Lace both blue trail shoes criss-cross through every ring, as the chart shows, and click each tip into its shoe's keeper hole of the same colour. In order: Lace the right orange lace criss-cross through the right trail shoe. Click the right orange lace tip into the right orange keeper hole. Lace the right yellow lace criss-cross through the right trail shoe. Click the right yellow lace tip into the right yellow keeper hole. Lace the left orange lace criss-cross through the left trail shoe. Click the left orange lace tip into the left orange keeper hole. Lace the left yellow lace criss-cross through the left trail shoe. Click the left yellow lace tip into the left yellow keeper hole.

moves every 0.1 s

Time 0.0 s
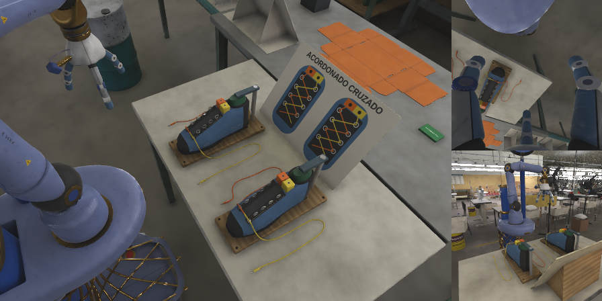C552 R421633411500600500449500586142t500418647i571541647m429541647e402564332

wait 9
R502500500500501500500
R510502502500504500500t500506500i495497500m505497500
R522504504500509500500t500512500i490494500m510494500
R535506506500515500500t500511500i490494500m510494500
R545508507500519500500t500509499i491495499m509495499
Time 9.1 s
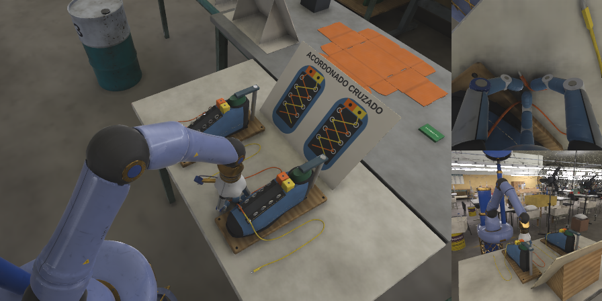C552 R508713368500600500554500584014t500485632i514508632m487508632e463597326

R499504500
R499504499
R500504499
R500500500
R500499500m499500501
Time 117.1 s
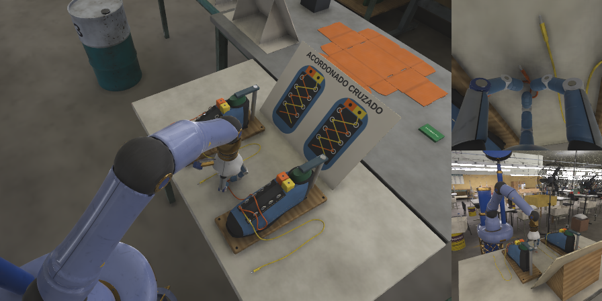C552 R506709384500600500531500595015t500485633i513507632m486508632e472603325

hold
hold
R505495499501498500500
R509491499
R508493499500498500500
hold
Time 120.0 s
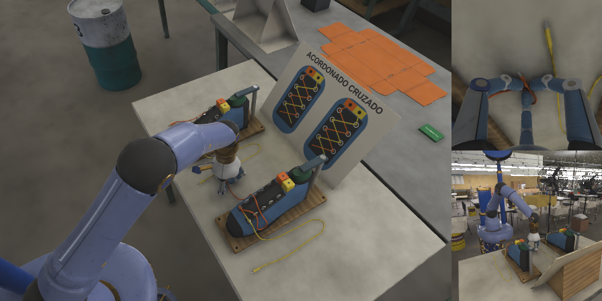C552 R505713384500600500525500597014t500485632i513507633m487507633e472604326

Rm500501501
Ri501500500
hold
R499501499t500503500i497498500m503499500
Rt500505500i496498500m504498500
Ri496498500m504497500
Rt500504500i496498500m504497500
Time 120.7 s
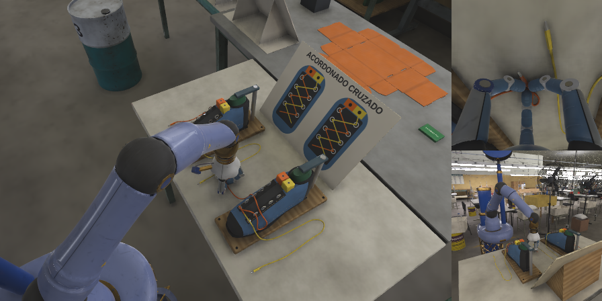C552 R504713384500600500525500597006t500489632i510506633m490505633e472604325

Rt500504500i499500500m504497500
Rt500505500m505498500
Rt500505500m505497500
Rt500505499i500500499m505497499
Rt500506499m501499499
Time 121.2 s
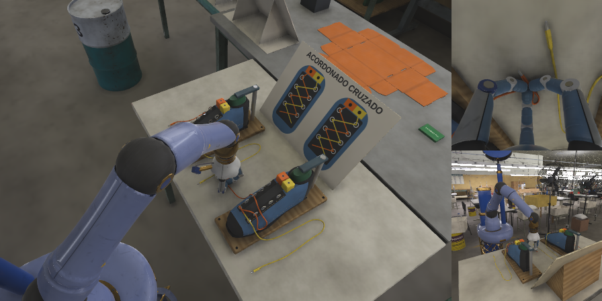C552 R505713384500600500525500597003t500493634i511507633m494504634e472604325

Rt500503498i497498498m503497497
Rt500505496i494496496m506495495
Rt500506495i491494494m509493493
hold
hold
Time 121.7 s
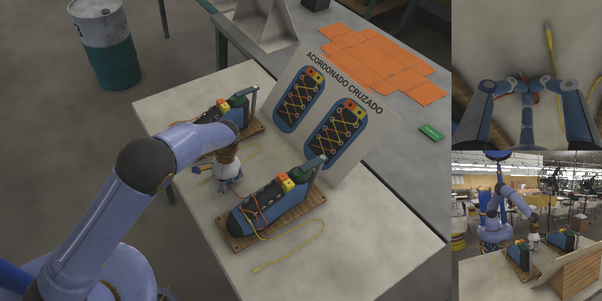C552 R505713384500600500525500597002t500493633i510506633m494505633e472604325

hold
R500500500
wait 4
Rt500505496i492496495m507495494
Rt500500497i496498497m502498496
Rt500495499i500500499m496501499
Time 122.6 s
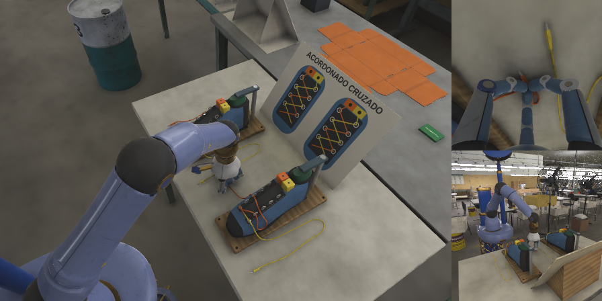C552 R505713384500600500525500597002t500492633i510506633m493504633e472604325

Rt500494499i501501499m495502499
Rt500495500i501501500m495503500
Rt500498500m498501500
R502495500t500497500i503501500m497502500
R504489501t500498500
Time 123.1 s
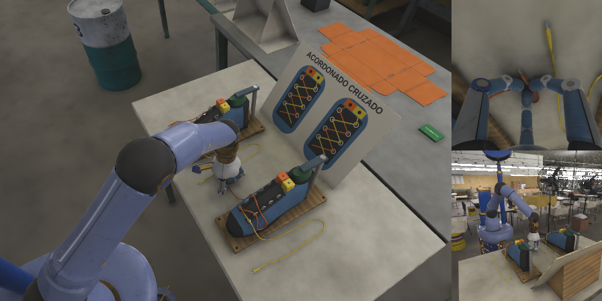C552 R505712384500600500525500597012t500485632i512507632m488507632e472604325

R504488501i502501500
hold
hold
hold
R492501495500498500500
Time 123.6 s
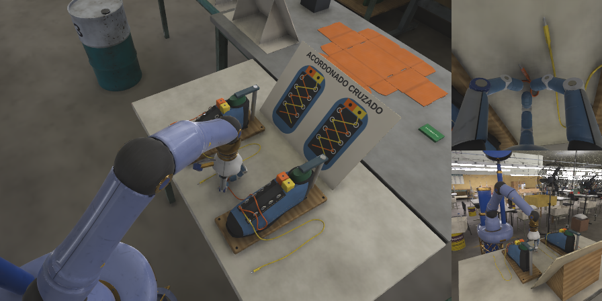C552 R506710384500600500525500597015t500485632i513507632m487508632e472603324

R486503490500496500500
R485506489500496499500
R489508492500497500500
R493505496
hold
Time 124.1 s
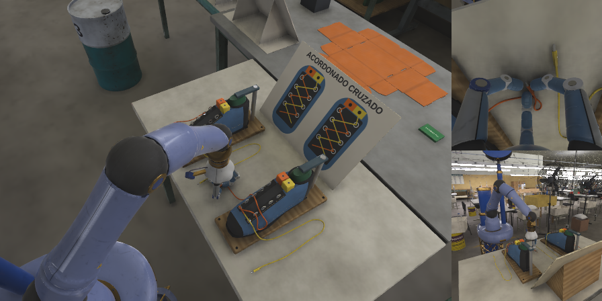C552 R500712380500600500520500598015t500485632i513507632m487508632e470600323

hold
R500500500
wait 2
R500501500
R500502500
R500503500
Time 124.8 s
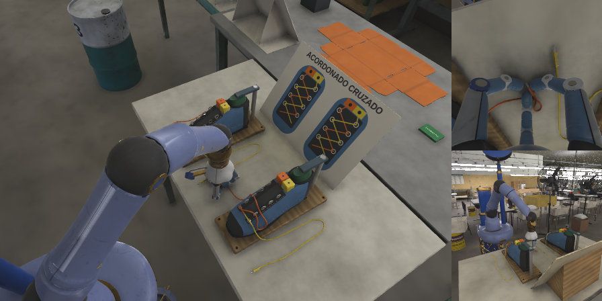C552 R500713380500600500520500598015t500485632i513507632m487508632e470600323

R500503500
R501503500
R500500500
Rm500500501
hold
hold
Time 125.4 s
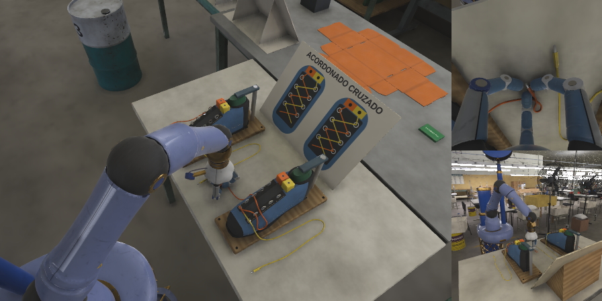C552 R500713380500600500520500598015t500485632i514507632m487508632e470600323

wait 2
R503500502
R505500505
R506500506
R506500506
R506500506
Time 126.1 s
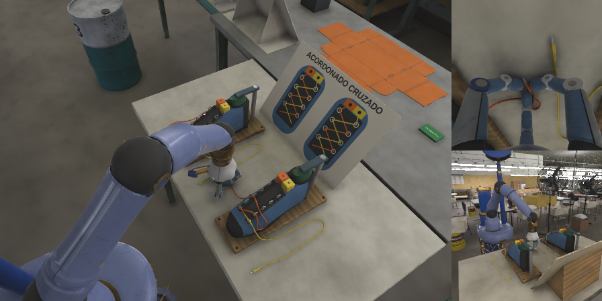C552 R502713382500600500520500598014t500485632i514507632m487507632e471602324

R506500507
R505500506
R505500504
R501500501
R498500498
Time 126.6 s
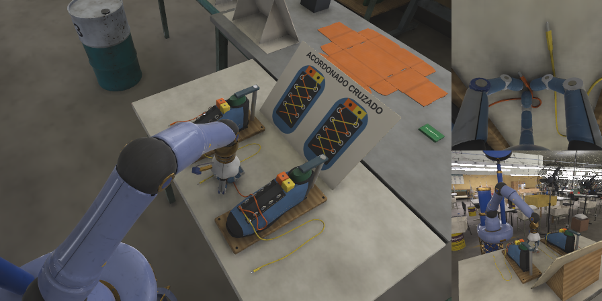C552 R504713385500600500520500598014t500485632i514507632m487507632e472604326

hold
R499500498
Rm499500501
hold
R500500500
R500499500
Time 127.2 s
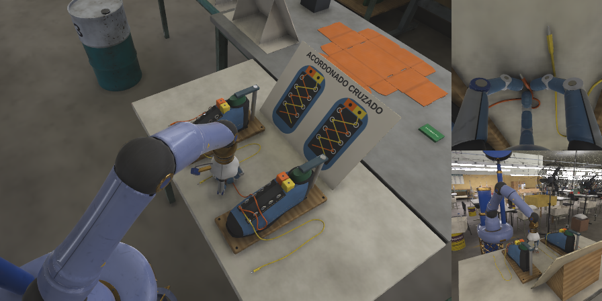C552 R504713384500600500520500598015t500485632i514507632m487508633e472604325

R501499501
R501499501
Rm500500499
R500500501
hold
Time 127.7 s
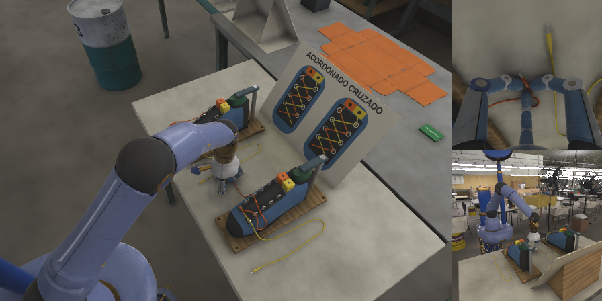C552 R504713384500600500520500598015t500485632i514507632m486508633e472604325

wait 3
R500501500
R500502500
R500503500
R500500500
hold
hold
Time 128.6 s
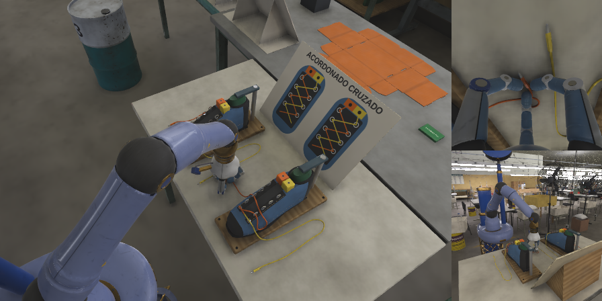C552 R504713385500600500520500598015t500485632i514507632m487508632e472604326

Rm500501501
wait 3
Rt500502500i498499500m502499500
Rt500505500i496498500m504498500
Rm504498500
Rt500504500i496498500m504498500
Rt500504500i496498500m504498500
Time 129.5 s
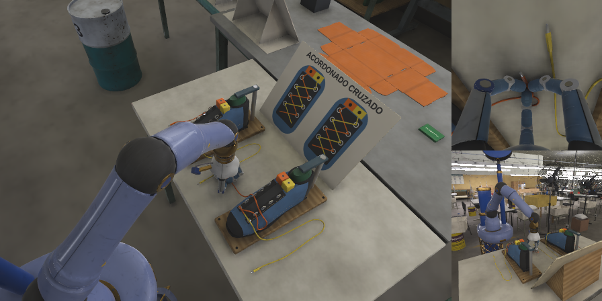C552 R504713385500600500520500598005t500490633i510506633m491505632e472604326

Rt500502500i501500500m504498500
Rt500499500i501500500m504497500
Rm505497500
Rm505497500
Rm505497500
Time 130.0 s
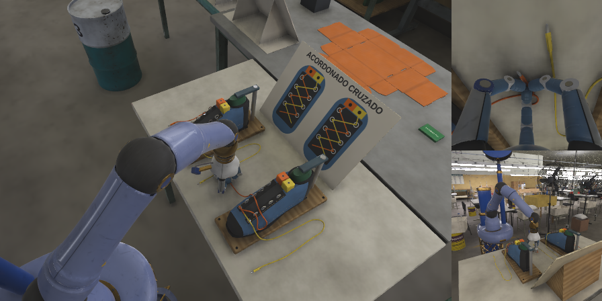C552 R504713385500600500520500598003t500489633i511506633m496502633e472604326

Rt500501500
Rt500503498i496498498m503499497
Rt500506497i493497496m505497495
Rt500507496i492496494m507496493
Ri492496495
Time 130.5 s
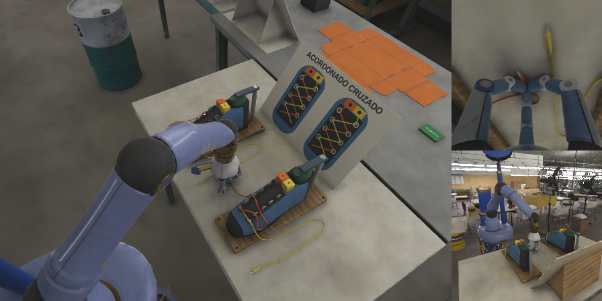C552 R504713385500600500520500598000t500491632i510505632m496502633e472604326

hold
hold
hold
R500495500t500504497i493496495m507496494
R500488500i494496496m506497495
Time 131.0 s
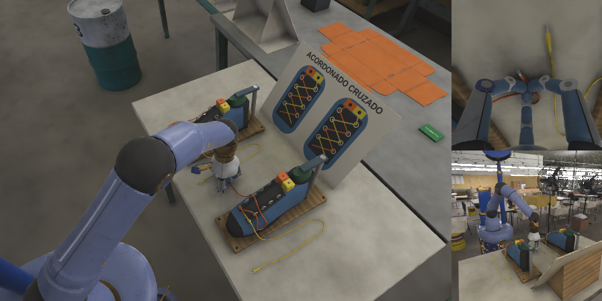C552 R504712385500600500520500598000t500491632i510505632m496502633e472604325

R500481500t500503498i495497497m505497496
R500478500t500501499i497498498m503498498
R500484500
Rt500502499
hold
hold
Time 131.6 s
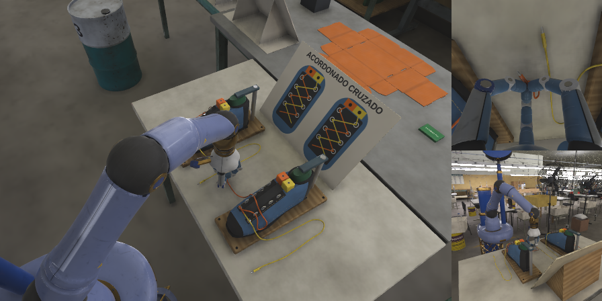C552 R504705384500600500520500598001t500490632i510505632m496502633e470600323

hold
hold
R501490498502494499500
R503478496503488497500
R504465493505482495500
R505458491506477494500
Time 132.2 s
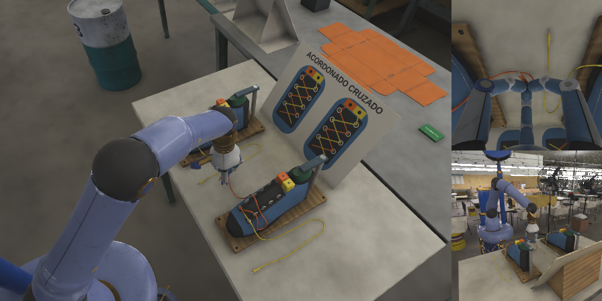C552 R505695383505600506500494600001t500490632i510505632m496502633e467596318

R508455488507474493500
R510456485508473491500i496498498m504498497
R514459480509471488500
R518462474509469484500t500503498i496498497m505498496
R521467470509469482500
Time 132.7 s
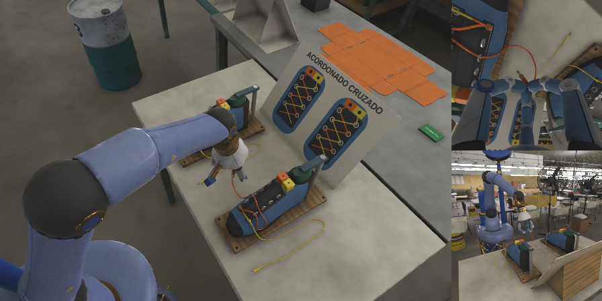C552 R513673373519594527448486584001t500490632i510505633m496502633e456583299

R523470468509470480500i495497497
R524472467509471478500
R524474467508472476500
R522478469506476476500
R520486474504480478500
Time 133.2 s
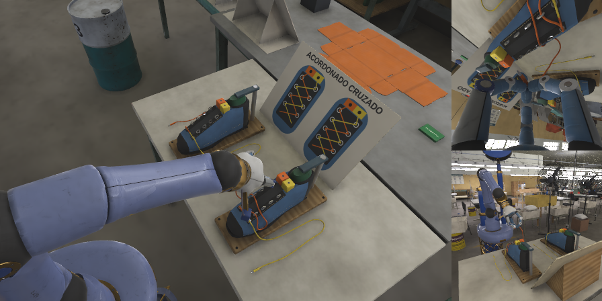C552 R525659358535578552413506549001t500490632i509505633m496502633e442577285

R515503484502486484500e510504474
R510520494501491491500
R505530502501496496500
R501533506
R500531507
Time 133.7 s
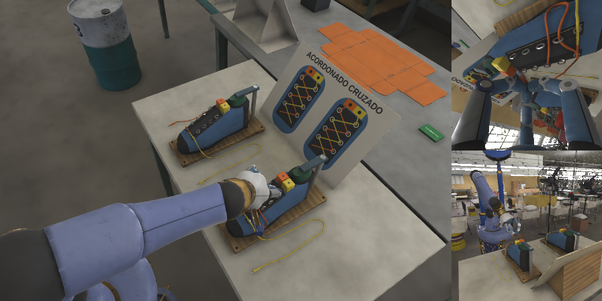C552 R529671357538573557409516539001t500490632i509505633m496502633e452581275

R500525505500500500500
R500515503
Ri496498498m504498497
Rt500502499i497498498
hold
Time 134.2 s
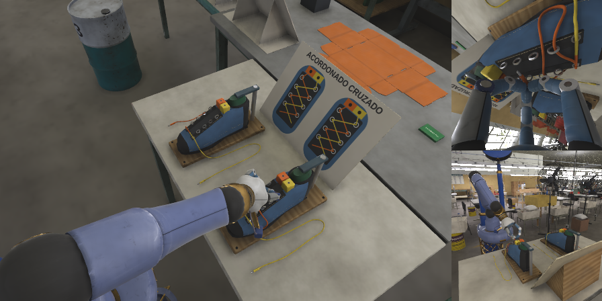C552 R529676358538573557409516539001t500490632i510505633m496502633e458584275

hold
hold
hold
R500499500
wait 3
R501501500
R502503500501502500500
R503504501501503500500
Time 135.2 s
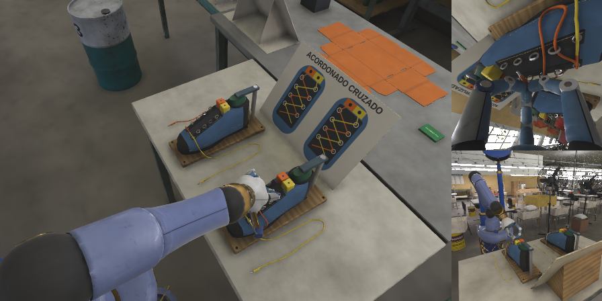C552 R529677358538572557410516540001t500490632i510505633m496502633e459584275

R503505501501504500500
R503504501501503500500
R502504501
R502503501
R502502500
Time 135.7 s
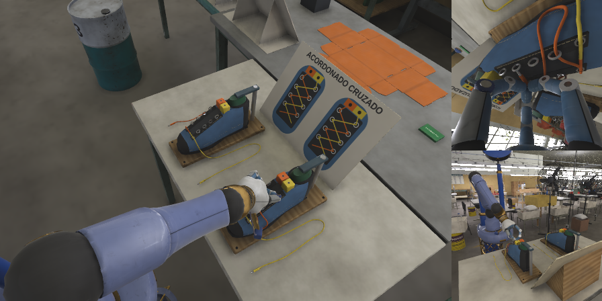C552 R530679359540572557411515544001t500490632i510505633m496502633e461585276

R502501499
R502501497
R502501497
R502500496
R503500496
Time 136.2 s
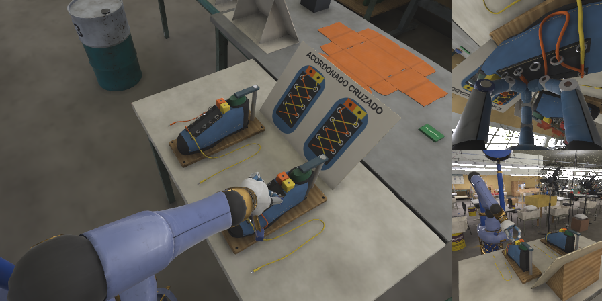C552 R532680357540572557411515544001t500490632i510505633m496502633e461585275

R503501496
R503501497
R503499497
R502499497
R502499497
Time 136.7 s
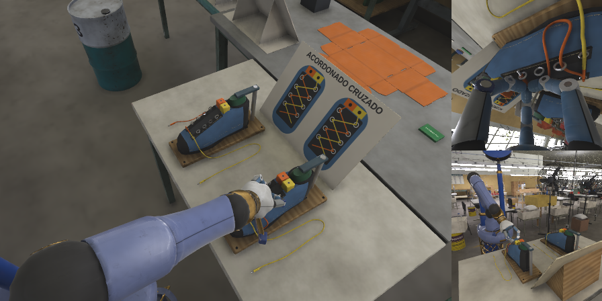C552 R533680356540572557411515544001t500490632i510505633m496502633e462586273

R502499496
R502499496
R502500497
hold
Rm503499498
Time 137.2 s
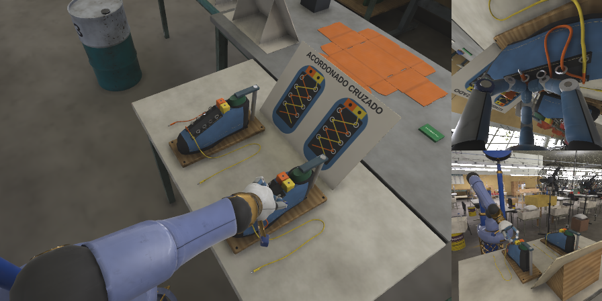C552 R534679354540572557411515544001t500490632i510506633m496502633e462586272

Ri497498498m501500498
Rt500501500i498499499m498502499
Rt500500501m496503499
Rt500500501i499499500m496502500
Rt500500499
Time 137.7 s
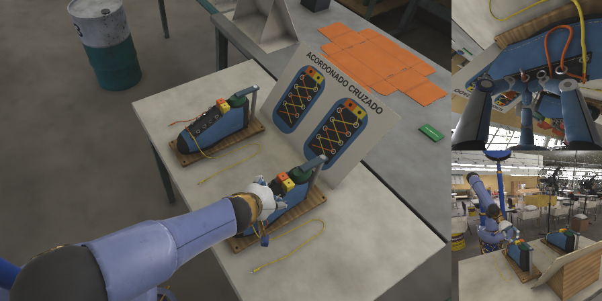C552 R534679354540572557411515544003t500490633i509505633m493505632e462586272

Rt500497499i502501499m496502500
Rt500496499i503502499
Rt500497500i503502500
hold
hold
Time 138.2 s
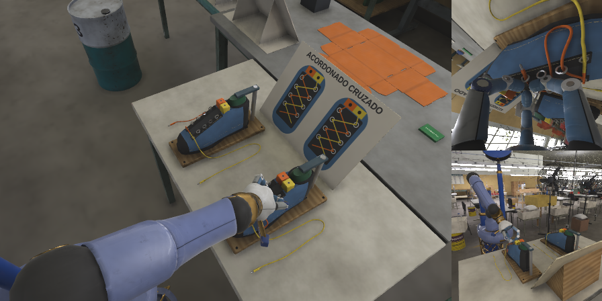C552 R534679354540572557411515544010t500487632i511507632m489506632e462586272

hold
hold
hold
hold
hold
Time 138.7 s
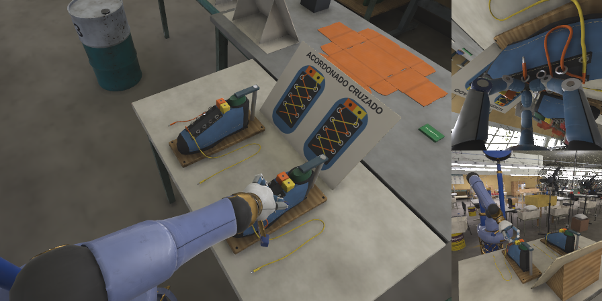C552 R534679354540572557411515544010t500487632i512507632m489507632e462586272

hold
hold
hold
hold
R498494499
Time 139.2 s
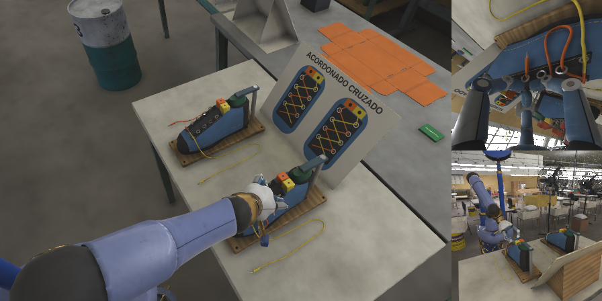C552 R534679354540572557411515544010t500487632i512507632m489507632e462586272

R496489497t500499500i501500500m499501500
R495486494501496501500
R496487492502490503500e504508472
R501491489505481506500e525529448
R506496485509473508500e544555431
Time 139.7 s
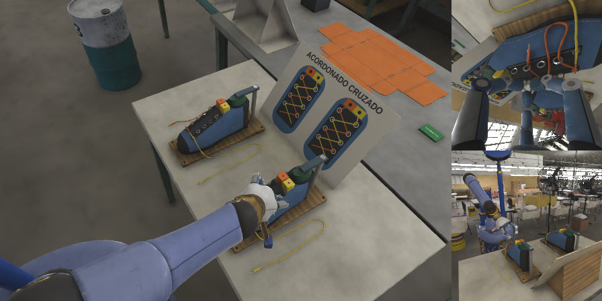C552 R532674352529571564406510532012t500486632i512507633m488507632e463589261

R510500482513469508500e552580427
R510502482517468507500e553599439
R511505484522469508500e550614458
R513508486525472510500e544617481
R511510490522479509500e533599500
